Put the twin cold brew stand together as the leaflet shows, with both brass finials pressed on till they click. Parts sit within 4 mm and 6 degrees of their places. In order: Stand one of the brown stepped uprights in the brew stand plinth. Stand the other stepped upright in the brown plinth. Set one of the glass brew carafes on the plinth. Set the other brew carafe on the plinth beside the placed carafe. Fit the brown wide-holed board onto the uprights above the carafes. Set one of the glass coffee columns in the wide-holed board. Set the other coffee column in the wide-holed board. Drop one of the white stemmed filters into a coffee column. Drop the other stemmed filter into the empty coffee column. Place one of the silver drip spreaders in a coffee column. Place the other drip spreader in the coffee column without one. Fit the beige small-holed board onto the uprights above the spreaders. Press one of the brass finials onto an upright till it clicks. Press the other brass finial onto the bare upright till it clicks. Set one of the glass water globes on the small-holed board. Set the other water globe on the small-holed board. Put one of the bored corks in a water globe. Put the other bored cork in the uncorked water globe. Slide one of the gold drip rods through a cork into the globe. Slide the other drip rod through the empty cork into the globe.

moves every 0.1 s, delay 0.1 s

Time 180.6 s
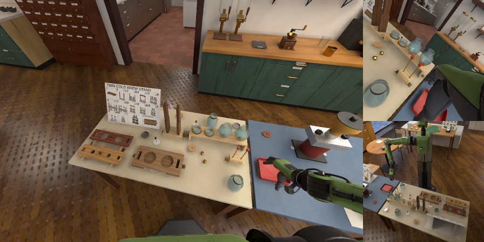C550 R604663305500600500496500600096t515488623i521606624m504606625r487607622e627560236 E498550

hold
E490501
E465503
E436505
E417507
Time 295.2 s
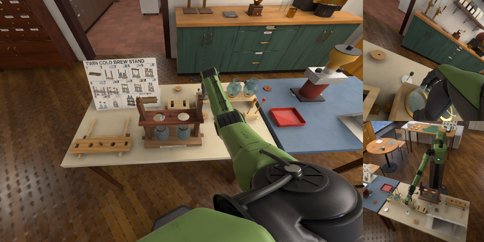C552 R536645417500600500527500596049t515514624i523579625m506579625r490540564e542598320 E475552

Rt501515498i500491499m500492498r500500497
Rm500493499r500500497
hold
Ri499492499r500500497
R500496500
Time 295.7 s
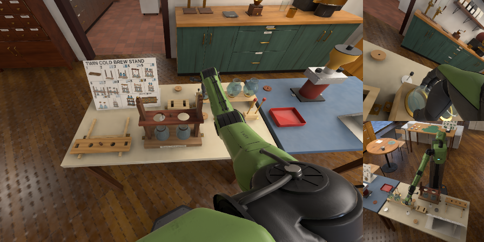C552 R535645417500600500527500596049t515514624i524578625m506578625r490540560e542598320 E475552

R500489500r500501497
R500482500500501500500
R500479500
R500479500500501500500r500501499
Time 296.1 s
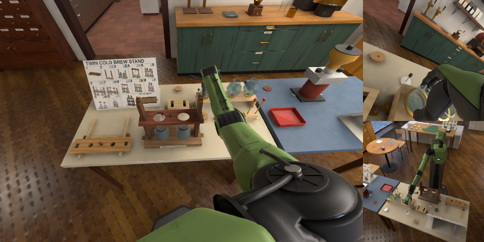C552 R536640417500600500528500596049t515514624i524578625m506578625r490541557e543598321 E475552

R500479500500501500500
R499475500
R499468499500501500500r500501499
R493460497500500500500
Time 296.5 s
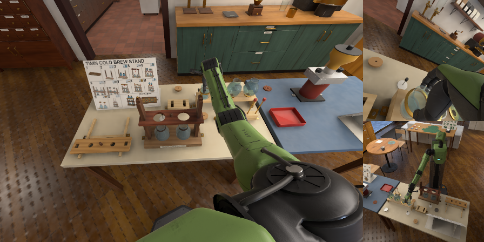C552 R535630417500600500529500596049t515514624i524578625m506578625r490542556e543595322 E475552

R482455493500497500500
R472454488499494500500
R467455483499492500500
R468458481500491500500
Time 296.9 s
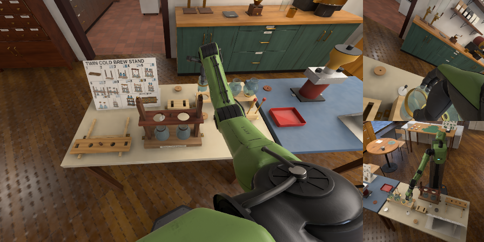C552 R527612413500600499524501597049t515514624i524578625m506578625r490543556e539593324 E475552

R471463479500492500500
R477470481500493500500
R482478485499495500500
R489487490499497500500
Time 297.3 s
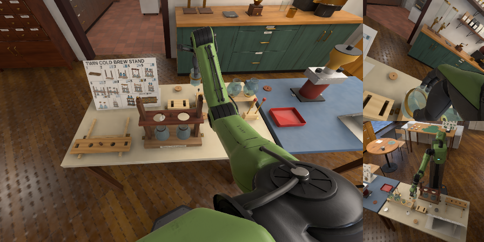C552 R517598405500600500513500599049t515514624i524578625m506578625r490543556e534592324 E475552

R495494496
hold
hold
hold
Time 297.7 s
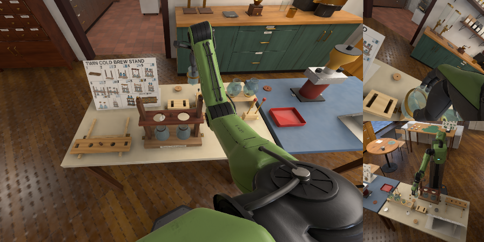C552 R515596403500600499512501599049t515514624i524578625m506578625r490543556e533592325 E475552

B499500501
B492500509
B479500523
R499498498 B464499538
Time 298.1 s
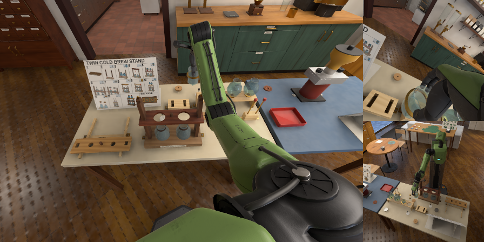C552 R515596403500600499512501599049t515514624i524578625m506578625r490543556e533591322 E475552

B451498550
R500496496501499500500 B443497559
R500498498 B440497562
B442497560
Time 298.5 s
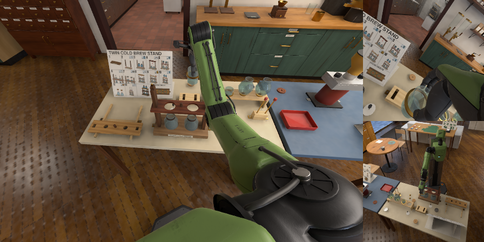C552 R514595403500600500511500599049t515514624i524578625m506578625r490543556e532592323 E475552

B448498555
R500500500 B459498545
R500500501 B472499531
R500501502 B487500513
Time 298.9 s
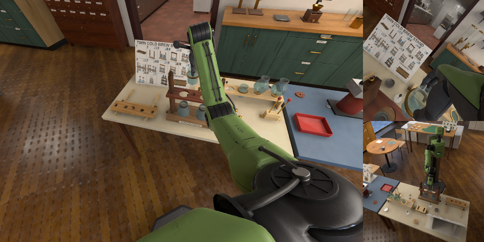C552 R514595404500600500511500599049t515514624i524578625m506578625r490543556e533592326 E475552

R501502503
hold
hold
hold
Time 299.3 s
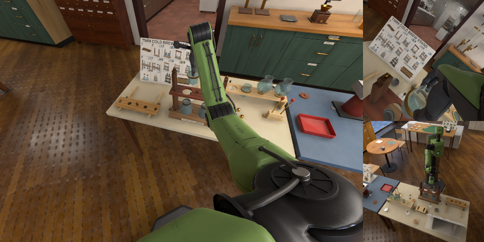C552 R515596403500600500511500599049t515514624i524578625m506578625r490543556e533592324 E475552

hold
hold
hold
R490498494500497500500 B500500500
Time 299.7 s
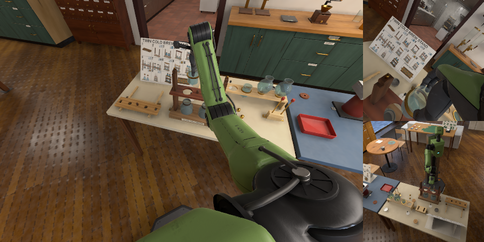C552 R515596403500600500511500599049t515514624i524578625m506578625r490543556e533592324 E475552

R481498489500494500500
R481510489500495500500
R488523493500497500500
R495526496
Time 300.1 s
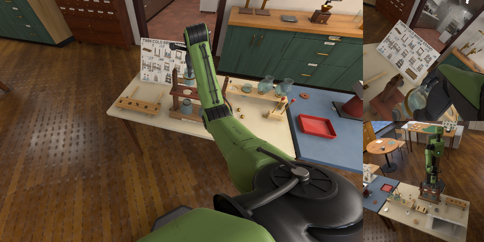C552 R509599400500600500505500600049t515514624i524578625m506578625r490543556e531596322 E475552

R498519498
R499510499
hold
hold
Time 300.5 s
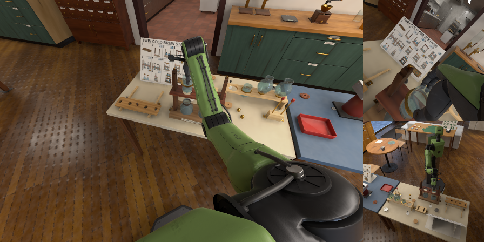C552 R508606399500600500504500600049t515514624i524578625m506578625r490543556e531599319 E475552

hold
R501502500
R501506500
R501509500
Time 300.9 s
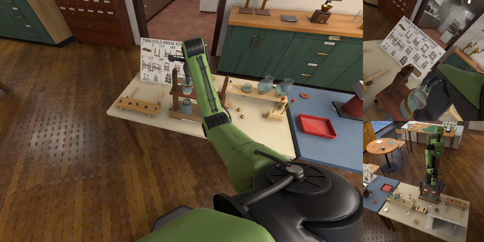C552 R508606399500600500504500600049t515514624i524578625m506578625r490543556e532600319 E475552

R500509500
R500510500
R499513500
R500515499
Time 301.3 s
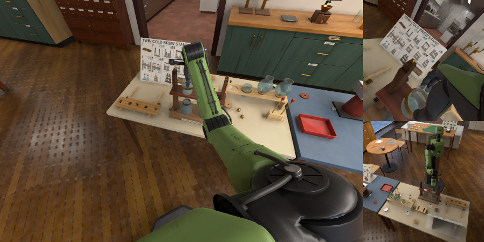C552 R508611399500600500504500600049t515514624i524578625m506578625r490543556e532602317 E475552

R500515499
R500514500
R500513499
R499507499
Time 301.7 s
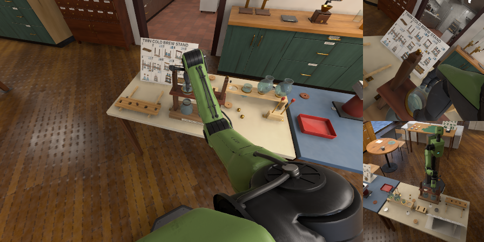C552 R508618399500600500504500600049t515514624i524578625m506578625r490543556e533605315 E475552

hold
R500500500
R500500500
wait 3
R500500500
hold
hold
R500501500t501508500i499496500m500497500
Rt499500500i500499500m500499500
Rt500499500i500502500m500502500
Rt500498500i500503500m500503500
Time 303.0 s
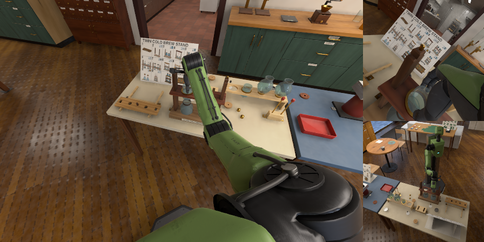C552 R508619399500600500504500600052t515513624i524579625m506579625r490543556e533605315 E475552

Rt500497500i500504500m500504500
Rt500492500i500508500m500508500r500499502
Rt500490500i500510500m500510500r500499505
Rr500499505
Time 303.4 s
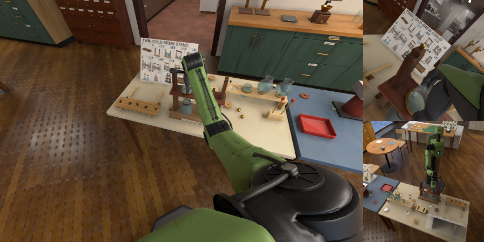C552 R508619399500600500504500600067t515506624i524587625m506587626r490542558e533605315 E475552

Rr500499506
Rt500499500r500499505
Rr500499504
Rr500499503
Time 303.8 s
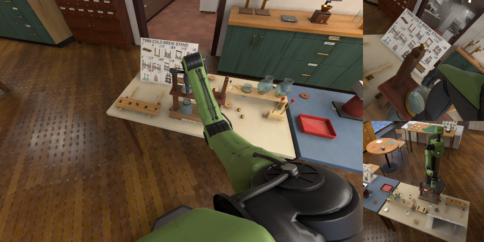C552 R508619399500600500504500600074t515502624i524591625m506591625r490540565e533605315 E475552

hold
Rr500500501
R500495500
R500487500
R503478503500500499500
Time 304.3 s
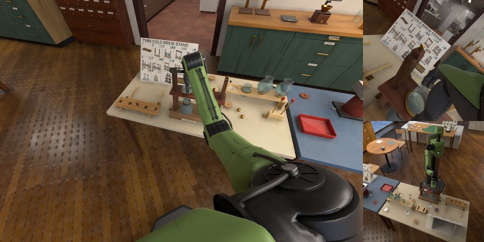C552 R508617399500600500504500600074t515502624i524591625m506591625r490540566e533604316 E475552

R509473508501499497500
R519478515501498494500
R529490521500497492500
R530499522500497492500
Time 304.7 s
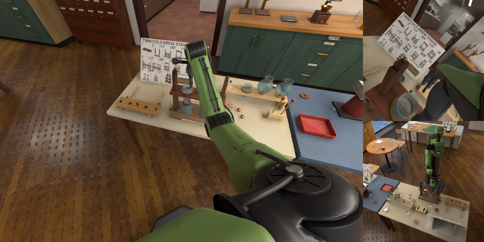C552 R516608405508600501501499600074t515502624i524591625m506591625r490540566e535597321 E475552

R524502516500497493500
R515502509501498496500
R507500504501499498500
R502500500
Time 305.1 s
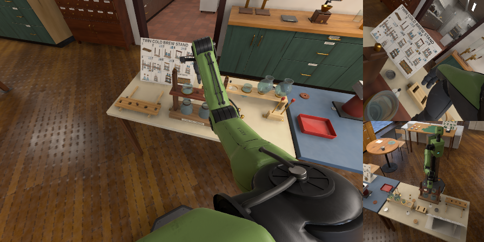C552 R523609410514599501498499600074t515502624i524591625m506591625r490540566e537595323 E475552

hold
hold
R500500500 B503500496
B511500485
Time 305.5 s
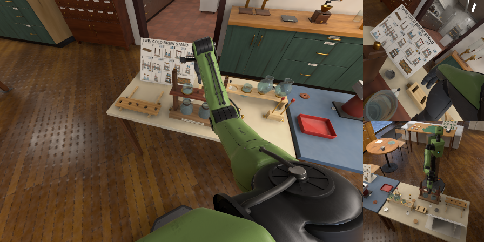C552 R523609410514599501498499600074t515502624i524591625m506591625r490540566e537595323 E475552

B523499469
R501502502 B535499453
B544498441
B550497433
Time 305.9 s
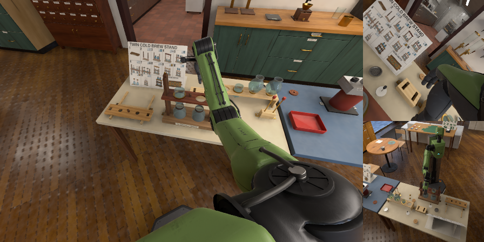C552 R523609410515599501498499600074t515502624i524591625m506591625r490540566e538595323 E475552

R501500500 B553496428
B553497431
B549497436
R499500500500500500500 B542498444
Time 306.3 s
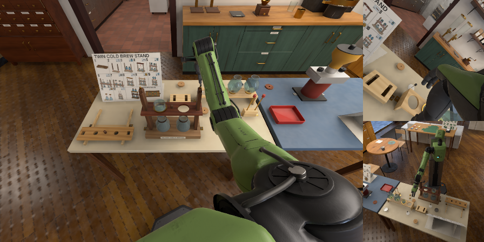C552 R523609410515599501499499600074t515502624i524591625m506591625r490540566e538595322 E475552

B533498455
B522499472
R500498498 B509499488
R498498498
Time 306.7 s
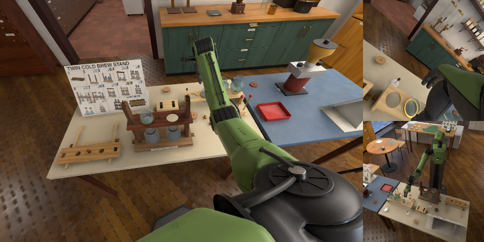C552 R523609410514599501499499600074t515502624i524591625m506591625r490540566e538595322 E475552

hold
R500499499500500500500
hold
hold
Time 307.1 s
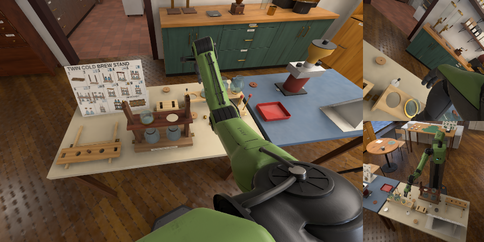C552 R523609410514599501498499600074t515502624i524591625m506591625r490540566e537595323 E475552

hold
hold
R505508505500499498500 B500500500
R511518512500497496500
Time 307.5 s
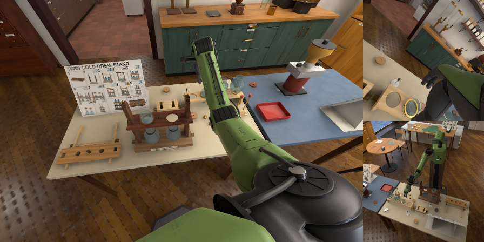C552 R524610411515599501498499600074t515502624i524591625m506591625r490540566e538595323 E475552

R518530518500496495500
R523537521500495494500
R525542518500494493500
R523542514501495494500
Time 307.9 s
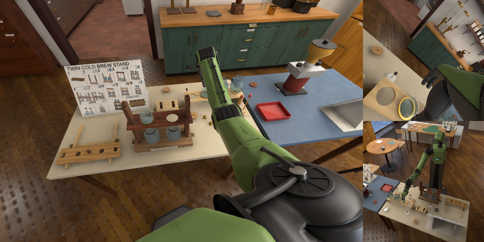C552 R533625418524597502491500600074t515502624i524591625m506591625r490540566e540593324 E475552

R516535508501496496500
R509525503
R504513501501499499500
hold
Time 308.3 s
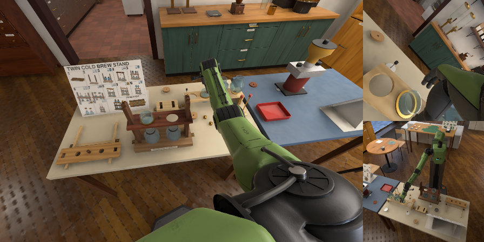C552 R537636421527596503487500599074t515502624i524591625m506591625r490540566e541594323 E475552

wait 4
R499499500
hold
hold
R500510499500499500500
R500520499
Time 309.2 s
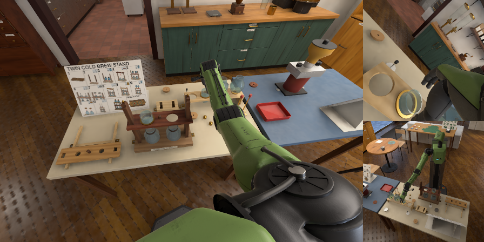C552 R537637421527596504487500599074t515502624i524591625m506591625r490540566e541594323 E475552

R500523499499499500500
R499518500500499500500
R499510500
hold
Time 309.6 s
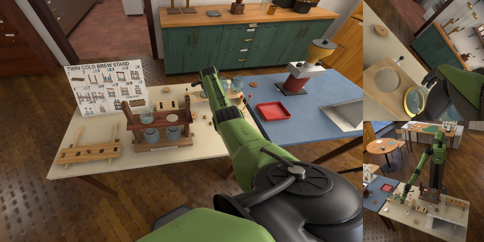C552 R537645420527596504485500599074t515502624i524591625m506591625r490540566e540595322 E475552

hold
Rt500504500i500496500m500496500
Rt500505500i500495500m500495500
Ri500495500m500495500
Rt500505500i500495500m500495500
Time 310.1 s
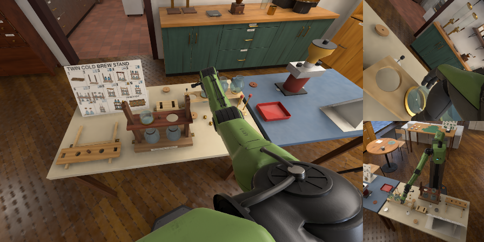C552 R537645421527596504485500599066t515506624i524587625m506587625r490540566e540595322 E475552

Rt500504500i500495500m500495500
Rt500504500i500495500m500495500
Rt500504500i500495500m500495500
Rt500504500i500495500m500495500
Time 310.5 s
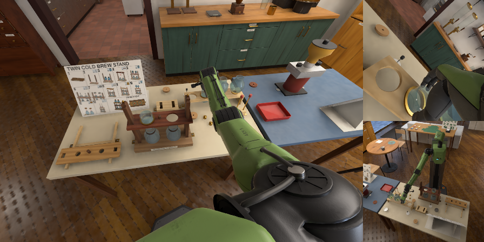C552 R537645421527596504485500599056t515510624i524581625m506581626r490540566e540595322 E475552

Rt500504500i500495500m500495500
Rt500499500i500499500m500498500
Rt501505500i500498500m500498499r500500499
Rt501511499i499496499m500496498r500500497
Rt501516498i499493499m500494498
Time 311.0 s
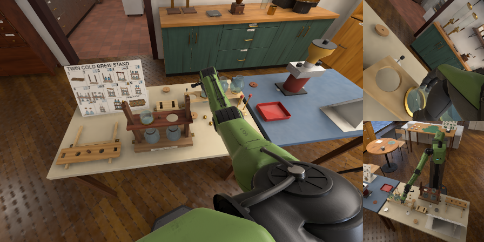C552 R537645421527596504485500599050t515513624i524578625m506578625r490540564e540595322 E475552

Rr500500497
Rt501515498i500492499m500492499r500500497
Rr500500497
Rr500500497
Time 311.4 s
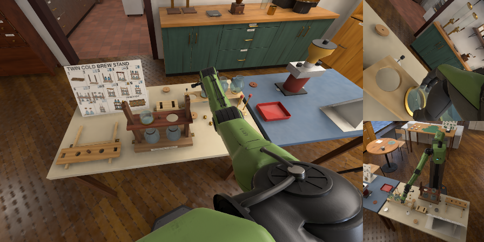C552 R537645421527596504485500599049t515514624i524578625m506577625r490540561e540595322 E475552

R500498500i499492499r500500497
R500491500
R500483500500501500500t500515498r500501498
R500477500
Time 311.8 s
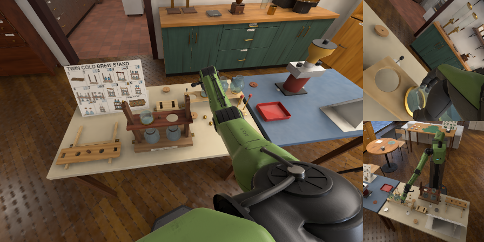C552 R537640420527596504486500599049t515514624i524578625m506577625r490541558e540595322 E475552

R499476500500501500500
R500475500500501500500r500501499
R500471500
R501459499500502500500
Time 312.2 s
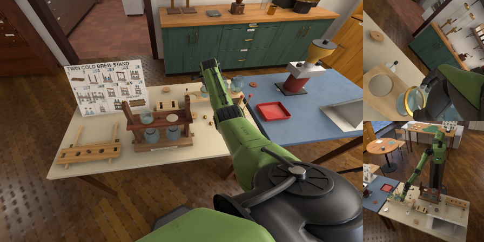C552 R537631420528596504487500599049t515514624i524578625m506577625r490542557e541593323 E475552

R501448498500502500500r499501499
R502440494500502500500
R503438490499503500500
R505439485499503500500
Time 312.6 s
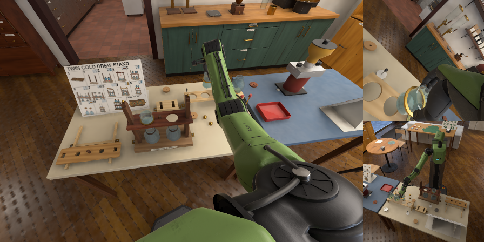C552 R538608418527596503491500600049t515514624i524578625m506577625r489543556e542588327 E475552

R506444483500503500500
R505458484500502500500
R504472488499502500500
R502486494
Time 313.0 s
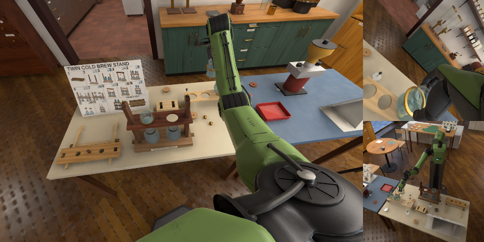C552 R540589412527596502494500600049t515514624i524578625m506577625r489543556e544583329 E475552

R501495498
R500499499
hold
B499500501
B493500508
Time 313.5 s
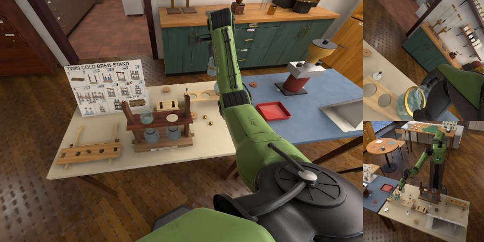C552 R540588412527596501494501600049t515514624i524578625m506577625r489543556e544582329 E475552

B482500521
R499498498 B469499537
B457498551
R498497497 B448497561
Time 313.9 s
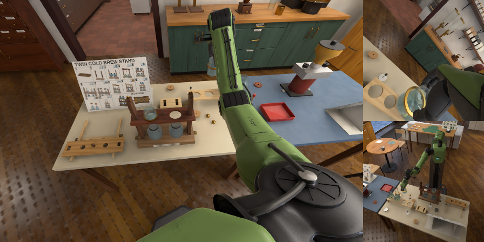C552 R540589411527596501494501600049t515514624i524578625m506577625r489543556e542582327 E475552

B442497568
R500499500500499500500 B438496572
B437496574
B440496571
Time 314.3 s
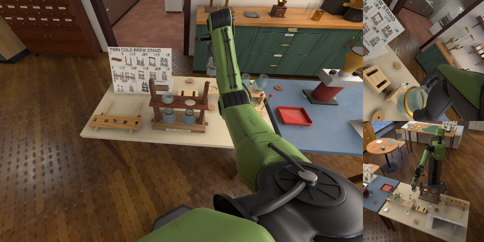C552 R540588412527596501493501600049t515514624i524578625m506577625r489543556e542582327 E475552

B445497564
B454498553
B465498541
R501501501 B477499527
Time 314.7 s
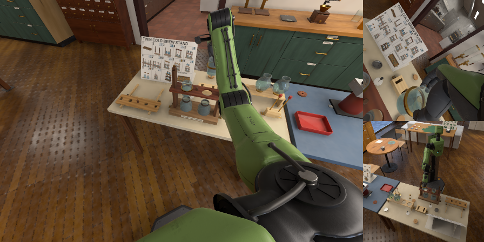C552 R540588412527596501493501600049t515514624i524578625m506577626r489543556e542582329 E475552

R500501502500501500500 B490499510
R501501502
hold
hold
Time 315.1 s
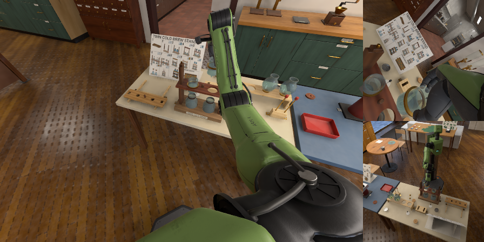C552 R540589412527596501494501600049t515514624i524578625m506577626r489543556e544582329 E475552

hold
hold
hold
hold
